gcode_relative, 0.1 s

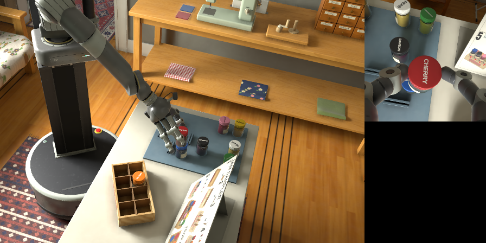R 586 387 966, 42 59 -69, 87 -48 11, 44, tips 0 -35 176, 30 101 174, 0 32 178, -30 106 172. Base. Camera 1603 -92 2087, -65 31 -69, 35 93 8

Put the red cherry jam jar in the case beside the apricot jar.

G91 G1 X4.3 Y-22.2 Z-0.8 A0.0 B-0.1 C-2.3 S29.3
